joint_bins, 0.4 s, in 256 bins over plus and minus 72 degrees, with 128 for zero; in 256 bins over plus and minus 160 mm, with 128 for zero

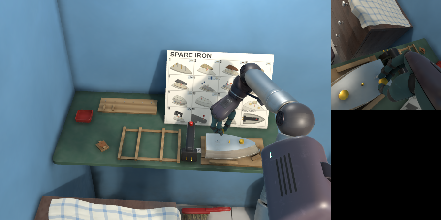R joints 58 34 27 75 19 90 -117, 455 -229 952, 0 0 -100, 16 99 0, 9, tips 14 34 124, 24 56 125, 6 59 125, -10 44 56, -22 42 51. Torso joints 546. Base. Camera -202 623 2014, 56 -48 -67, -66 -75 0

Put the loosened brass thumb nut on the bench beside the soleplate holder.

132 114 119 149 145 93 160 0 128 128 128 128 128 128 128 128 128 128 128 128 128 128 128 128 128 128 128
